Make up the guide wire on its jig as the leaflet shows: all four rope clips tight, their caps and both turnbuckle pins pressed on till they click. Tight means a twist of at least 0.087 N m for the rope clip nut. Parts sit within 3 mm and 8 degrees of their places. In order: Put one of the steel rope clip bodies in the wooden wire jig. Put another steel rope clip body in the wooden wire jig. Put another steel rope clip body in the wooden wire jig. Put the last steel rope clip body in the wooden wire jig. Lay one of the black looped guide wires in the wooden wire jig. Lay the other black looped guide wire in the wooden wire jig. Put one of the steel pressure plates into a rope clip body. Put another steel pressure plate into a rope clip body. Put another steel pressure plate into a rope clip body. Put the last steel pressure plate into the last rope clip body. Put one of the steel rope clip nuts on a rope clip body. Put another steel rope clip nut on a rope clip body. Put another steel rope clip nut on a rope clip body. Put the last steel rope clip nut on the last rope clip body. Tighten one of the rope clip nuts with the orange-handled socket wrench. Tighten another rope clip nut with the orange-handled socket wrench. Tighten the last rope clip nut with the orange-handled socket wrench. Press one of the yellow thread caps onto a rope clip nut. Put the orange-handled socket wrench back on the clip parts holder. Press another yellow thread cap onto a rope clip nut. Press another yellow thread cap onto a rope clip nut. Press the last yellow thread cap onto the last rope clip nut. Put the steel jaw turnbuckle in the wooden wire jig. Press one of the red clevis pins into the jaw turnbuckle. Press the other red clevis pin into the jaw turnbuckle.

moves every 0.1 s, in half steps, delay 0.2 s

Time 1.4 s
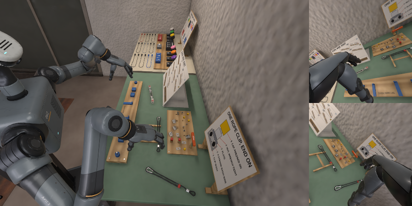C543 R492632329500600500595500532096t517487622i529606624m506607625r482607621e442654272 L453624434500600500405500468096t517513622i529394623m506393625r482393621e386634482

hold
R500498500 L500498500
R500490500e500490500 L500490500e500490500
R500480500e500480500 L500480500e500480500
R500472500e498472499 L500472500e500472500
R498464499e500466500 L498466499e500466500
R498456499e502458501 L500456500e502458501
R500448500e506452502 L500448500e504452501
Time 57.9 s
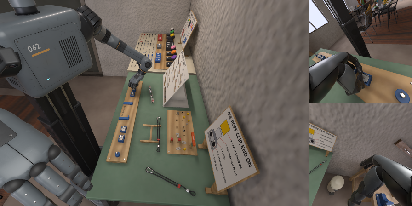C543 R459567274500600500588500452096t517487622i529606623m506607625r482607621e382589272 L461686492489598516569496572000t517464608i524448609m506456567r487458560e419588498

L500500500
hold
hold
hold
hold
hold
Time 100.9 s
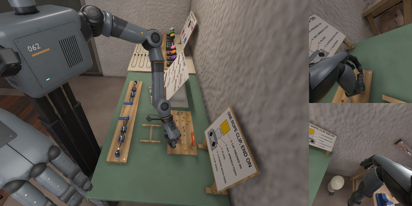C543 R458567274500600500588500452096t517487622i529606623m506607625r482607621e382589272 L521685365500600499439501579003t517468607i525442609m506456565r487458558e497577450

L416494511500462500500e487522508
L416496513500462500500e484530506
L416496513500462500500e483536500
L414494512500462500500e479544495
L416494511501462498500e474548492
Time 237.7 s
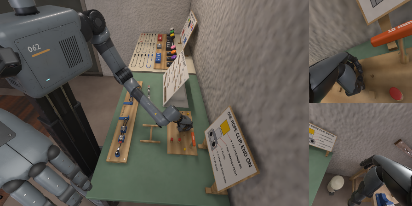C543 R458566274500600500588500452096t517487622i529606623m506607625r482607621e382589272 L550697395500600500410500456000t517466607i525445609m506456573r487460565e457620433

Lm500500497
Lm500500497r500499498
Li500503499m500500499
Lt500499500i500501500m500500501r500500501
Lt500501500i500499500
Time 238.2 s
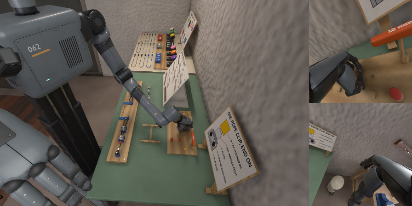C543 R458566274500600500588500452096t517487622i529606623m506607625r482607621e382589272 L550697394500600500410500456000t517466607i525445609m506456569r487459562e457620433

Li500498500
Lt500503500i500497500
Lt500503500i500497500
Lt500505500i500494500m500500501
Lt500502500m500500503r500500502
Lm500500504r500500503
Lr500500503
Lm500500502r500500502
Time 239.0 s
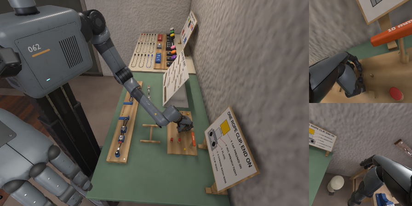C543 R458566274500600500588500452096t517487622i529606623m506607625r482607621e382589272 L550697395500600500410500456007t517471607i525438609m506456572r487460564e457620433

hold
Lm500500501r500500501
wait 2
L500486500
L499470502
L497462505
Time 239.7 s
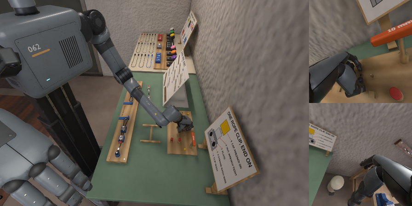C543 R458566274500600500588500452096t517487622i529606623m506607625r482607621e382589272 L550696394500600500410500456007t517470607i525438609m506456575r487460567e457620433

L494464508
L496470509
L498480506
L498490503
hold
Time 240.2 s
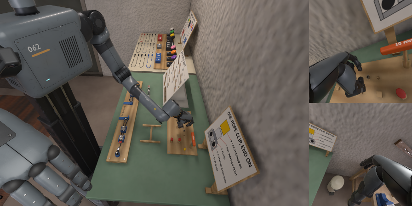C543 R458566274500600500588500452096t517487622i529606623m506607625r482607621e382589272 L549687396500600500410500456007t517470607i525438609m506456575r487460567e454621437

hold
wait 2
L502508497
L504518493
L506520492
L504520491
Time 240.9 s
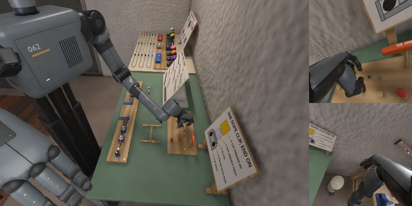C543 R458566274500600500588500452096t517487622i529606623m506607625r482607621e382589272 L549688396500600500410500456007t517470607i525438609m506456575r487460567e455621436

L502522494
L500522500
L499520502
L500518500
L500514500
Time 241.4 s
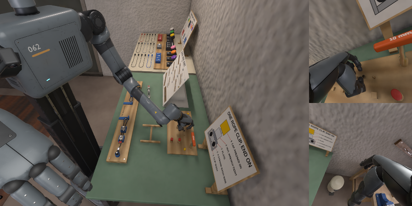C543 R458566273500600500588500452096t517487622i529606623m506607625r482607621e382589272 L550694394500600500410500456007t517470607i525438609m506456575r487460567e456621433

L500510500
hold
hold
hold
L500500500t500495500i499506499
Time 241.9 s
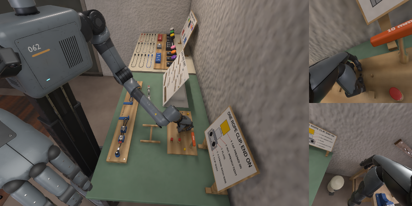C543 R458566274500600500588500452096t517487622i529606623m506607625r482607621e382589272 L550697394500600500410500456007t517470607i525438609m506456575r487460567e457621433

hold
hold
Lt500497500i499505500
hold
Lt500502500i500499500
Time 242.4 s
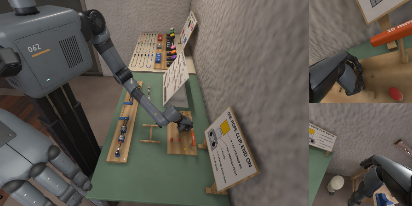C543 R458566274500600500588500452096t517487622i529606623m506607625r482607621e382589272 L550697394500600500410500456000t517466608i525444609m506456575r487460567e457621433

Lt501499498i500501498m500500499r500500499
Lm500500497r500500497
Lt501497499i500503499
Lm500500497r500500497
Lm500500497r500500497
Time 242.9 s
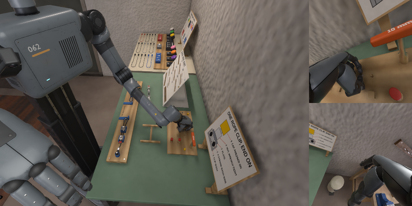C543 R458566274500600500588500452096t517487622i529606623m506607625r482607621e382589272 L550697394500600500410500456000t517466607i525444608m506456572r487459564e457621433

Lt500498500m500500497
Lm500500497r500499498
Le509496511
L500500500e524490526
L502500501e532484534
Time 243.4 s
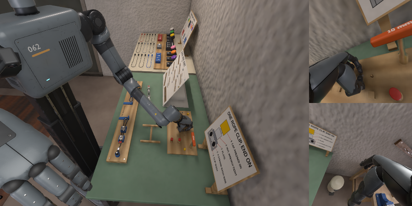C543 R458566274500600500588500452096t517487622i529606623m506607625r482607621e382589272 L550697394500600500410500456000t517466607i525445609m506456568r487459561e457621433

Le537480535
L502500501500500500500e538476533
Le540474530
Le541472525
L503500499e540470522
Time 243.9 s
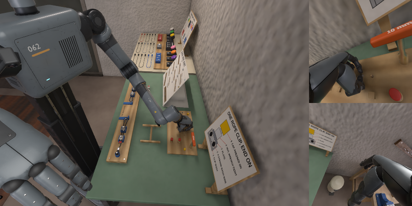C543 R458566274500600500588500452096t517487622i529606623m506607625r482607621e382589272 L550697394500600500410501456000t517466607i525445609m506456568r487458561e467615442

L502494501e535472519
L501484503e520480521
L493474507500502500500
L477472520500504500500
L458476537500508500500
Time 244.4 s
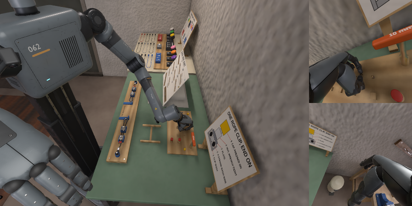C543 R459567273500600500588500452096t517487622i529606623m506607625r482607621e382589272 L549694395500600500410500456000t517466608i525445609m506456568r487458561e474609449

L442482553500514500500
L433486563500516500500e463476593
L425490568499518502500e461466597
L422492568499520502500e459458593
L421490570500520500500e458450587
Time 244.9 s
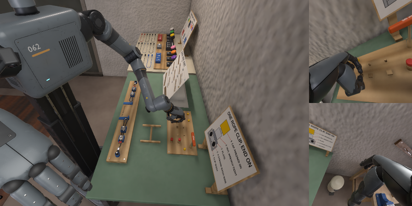C543 R458566274500600500588500452096t517487622i529606623m506607625r482607621e382589272 L534689409500600500405500468000t517466608i525445609m506456568r487458561e466604471

L421490570500518500500e458442580
L422492573500520500500
L423492571500520500500
L422492573499518502500
L423490571499518502500e471422550
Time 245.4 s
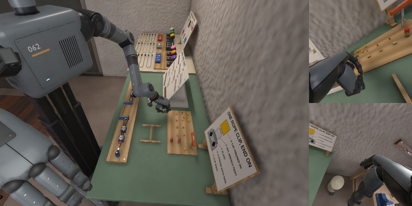C543 R458566274500600500588500452096t517487622i529606623m506607625r482607621e382589272 L512686429501600500401501486000t517466608i525445609m506456568r487458561e454588492

L421490570500520500500e476420542
L423492571500520500500
L423492571500518500500
L423492571500518500500
L423492571500520500500e491432513
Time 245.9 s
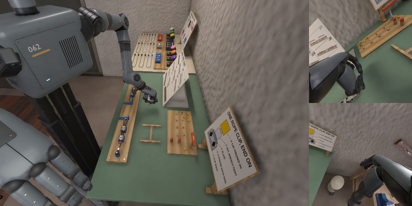C543 R458566274500600500588500452096t517487622i529606623m506607625r482607621e382589272 L491683448501600500400501503000t517466608i525445609m506456568r487458561e447568503

L426492570500520500500
L428492567500518500500
L434492562499516502500
L440494556499514502500
L450496546500512500500
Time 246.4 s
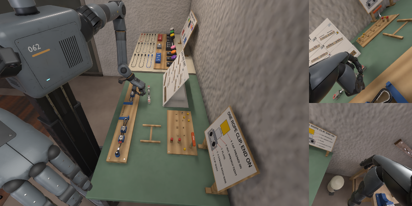C543 R458566274500600500588500452096t517487622i529606623m506607625r482607621e382589272 L473681464501600500402501519000t517466608i525445609m506456568r487458561e445555505

L457500539502510501500
L467504531502506501500
L479510520500504500500
L488512511
hold
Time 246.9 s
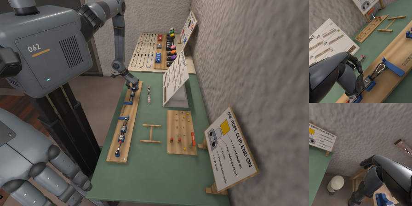C543 R458566274500600500588500452096t517487622i529606623m506607625r482607621e382589272 L461681476501600500404501528000t517466608i525445609m506456568r487458561e444550505

hold
hold
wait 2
L500500500500502500500
hold
hold
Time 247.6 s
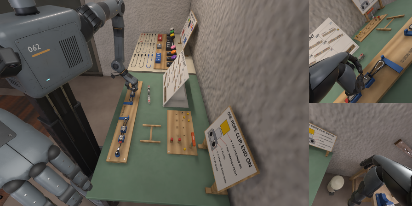C543 R458566274500600500588500452096t517487622i529606623m506607625r482607621e382589272 L460682476501600500404501528000t517466608i525445609m506456568r487458561e444551505

L499500502
L498502503
L498504503
L497504501
L497504501
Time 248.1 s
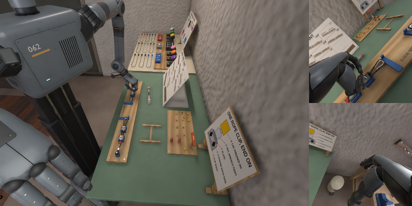C543 R458566274500600500588500452096t517487622i529606623m506607625r482607621e382589272 L460683477501600500404501529000t517466608i525445609m506456568r487458561e444551505

hold
L500502500
L500502500
L500502500
L500504500
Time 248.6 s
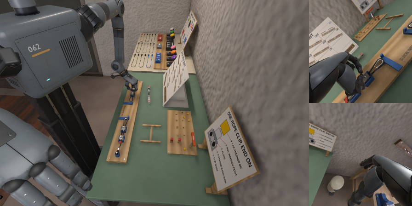C543 R458566274500600500588500452096t517487622i529606623m506607625r482607621e382589272 L460684477501600500404501529000t517466608i525445609m506456568r487458561e443552506

hold
L500504500
L500506500
L500508500
L500508500
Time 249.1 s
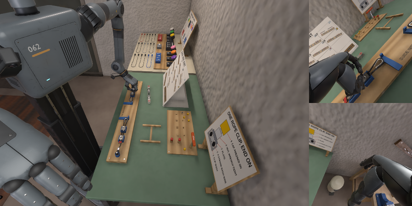C543 R458566274500600500588500452096t517487622i529606623m506607625r482607621e382589272 L460685477501600500404501529000t517466608i525445609m506456568r487458561e443553506

L500508500
L500508500
hold
hold
Lt501497499i500503499
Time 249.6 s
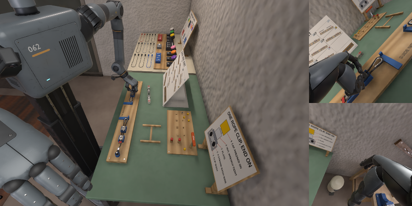C543 R458566274500600500588500452096t517487622i529606623m506607625r482607621e382589272 L460687477501600500404501529000t517466608i525445609m506456568r487458561e441555506

hold
Lt501498499i500502499
Lt500500499i500500499
Lt500501500i500499500
Lt500502500i500498500
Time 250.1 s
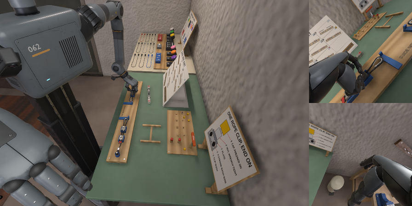C543 R458566274500600500588500452096t517487622i529606623m506607625r482607621e382589272 L460687477501600500404501529000t517466608i525445609m506456568r487458561e441555506

Lt500503500i500497500
Lt500505500i501494500m500500502r500501502
Lt500503500m500500504r500501504
Lt500501500m500500505r500501504
Lm500500504r500500503
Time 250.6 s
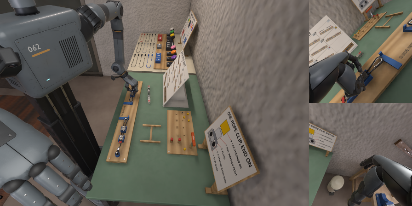C543 R458566274500600500588500452096t517487622i529606623m506607625r482607621e382589272 L460687477501600500404501529006t517470607i525439609m506456570r487459563e441555506

Lm500500503r500500502
hold
Lr500500501
Lm500500501
L501494498i500499500
L504478493500498500500
L513470480502496501500
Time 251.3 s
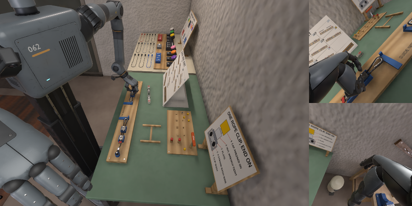C543 R458566274500600500588500452096t517487622i529606623m506607625r482607621e382589272 L460686477501600500404501529006t517470607i525438609m506456575r487460566e441555506

L530476453503490502500
L547488430504484501500
L559496417504480501500e494532501
L562500416506480502500e497550498
L565502418508478503500e498560496
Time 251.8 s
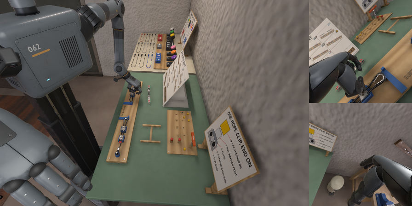C543 R458567274500600500588500452096t517487622i529606623m506607625r482607621e382589272 L468682465499600502402499520006t517470607i525437609m506456575r487460566e443552506

L570504422507478504500e507568490
L574504427505478503500e514574483
L581502434506478502500e521576476
L586502440508478503500e529576469
L592504449508478503500e536572461
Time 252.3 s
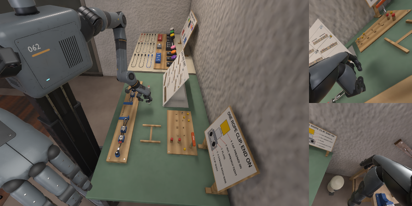C543 R458566274500600500588500452096t517487622i529606623m506607625r482607621e382589272 L486682444495600507400495500006t517470607i525437609m506456575r487460566e444569503

L596504459507478504500e541564458
L601502469505480503500e543556454
L604502479506478502500e547548452
L604502489506478502500
L607502495506478502500
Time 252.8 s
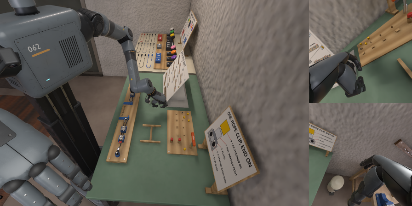C543 R458566274500600500588500452096t517487622i529606623m506607625r482607621e382589272 L515684432490599512403492477006t517470607i525437609m506456575r487460566e457590490

L604502500506480502500
L596502505506480502500
L586504508506482502500
L572506508504486501500
L556506506503490499500
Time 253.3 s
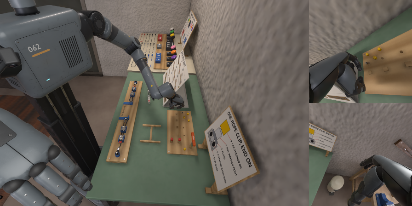C543 R458566274500600500588500452096t517487622i529606623m506607625r482607621e382589272 L542685432484598515409491459006t517470607i525437609m506456575r487460566e469598475

L540508505503492499500
L524508504
L511504502
Le506494499
L500498500
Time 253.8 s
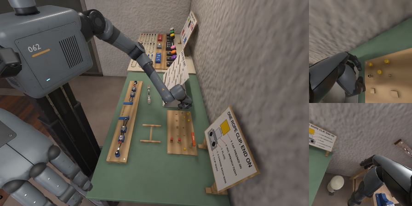C543 R459566274500600500588500452096t517487622i529606623m506607625r482607621e382589272 L551687433483597516412492453006t517470607i525437609m506456575r487460566e473600468

hold
hold
L497510501502492494500
L497518501506482487500
L496522499507480486500
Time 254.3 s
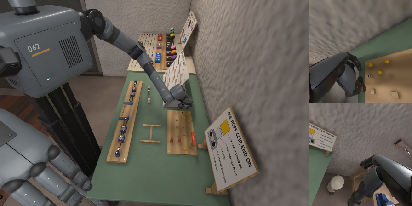C543 R458566274500600500588500452096t517487622i529606623m506607625r482607621e382589272 L551687434484598516413494451006t517470607i525437609m506456575r487460566e474600467

L497520498505482486500
L496522499503488492500
L498524499502496497500
L500522500
L502518501
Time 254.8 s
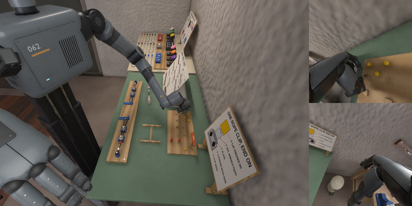C543 R458566273500600500588500452096t517487622i529606623m506607625r482607621e382589272 L551693433491598518420503440006t517470607i525437609m506456575r487460566e473604462

L500514500
L500510500
hold
L500502500
hold
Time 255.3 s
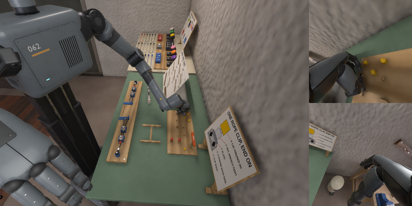C543 R458566274500600500588500452096t517487622i529606623m506607625r482607621e382589272 L551697433491598518420504441006t517470607i525437609m506456575r487460566e473606459

hold
Lt501497500i500503500
Lt500495500i499505500
hold
Lt500500501i500505500
Lt500503500i499505500
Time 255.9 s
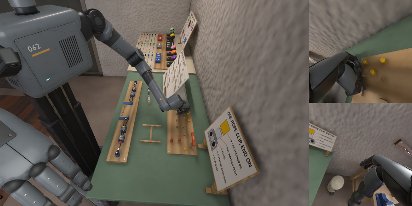C543 R458566274500600500588500452096t517487622i529606623m506607625r482607621e382589272 L551697433491598518420504441000t517466607i525442609m506456575r487460566e473606459

Li500505500
Li499505500
Lt501497499i500501499m500500499
Lt501495499m500500497r500500498
Lt501494499i500501499r500500497
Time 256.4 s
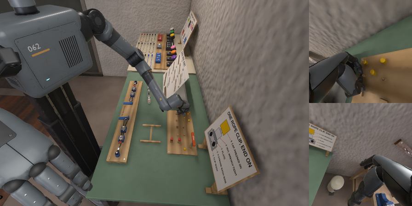C543 R458566274500600500588500452096t517487622i529606623m506607625r482607621e382589272 L551697433491598518420504441000t517469607i524447609m506456575r487460566e473606459

Li500503499m500500497
Lt501497500m500500497r500500497
Li500503498m500500497
L499500502r500499498
L499490502
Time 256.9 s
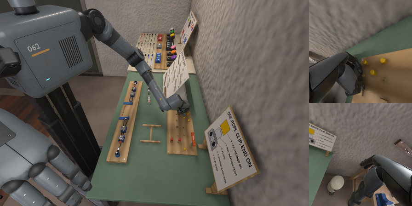C543 R458566274500600500588500452096t517487622i529606623m506607625r482607621e382589272 L551697433491598518420504441000t517466608i525446609m506456570r487459563e473606459

L497476501
L483468500500502500500
L463466501500506500500
L439472505500510500500e473482561
L418480507500514500500e464478567
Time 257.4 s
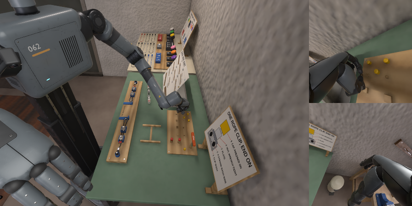C543 R459567273500600500588500452096t517487622i529606623m506607625r482607621e382589272 L547691434492598518418504442000t517466608i525446609m506456569r487459561e470604466

L403486512500516500500e456476569
L397488513499518502500e452472567
L395490516501520503500e453466562
L394490520502520501500t500497498e455460559
L397490527500520500500m500500499e457454556
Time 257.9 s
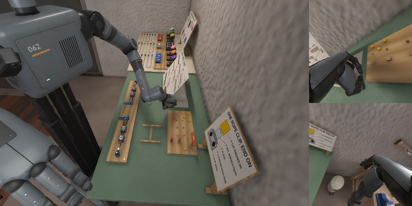C543 R458566274500600500588500452096t517487622i529606623m506607625r482607621e382589272 L522686437495598519411504456000t517466608i525446609m506456569r487459561e459596484

L400492534499520502500r500500499e459448554
L403490543499520502500e464440550
L406490550500520500500e469432546
L413490557500518500500e476426539
L419490566501518503500
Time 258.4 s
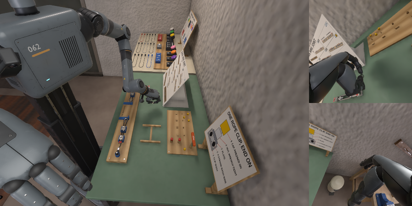C543 R458566274500600500588500452096t517487622i529606623m506607625r482607621e382589272 L495683447499598520404504473000t517466608i525446609m506456568r487459560e448581498

L426490573501520503500
L430490578500520500500
L436490584500518500500
L442490586500518500500
L448490583500518500500
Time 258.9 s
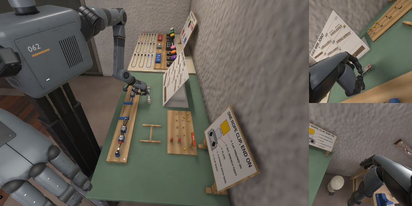C543 R458566274500600500588500452096t517487622i529606623m506607625r482607621e382589272 L476680467502598520401504490000t517466608i525446609m506456568r487459560e445560505

L455492581499518502500
L460496574499516502500
L466502564500512500500
L473508554500510500500e503496499
L479514541500508500500
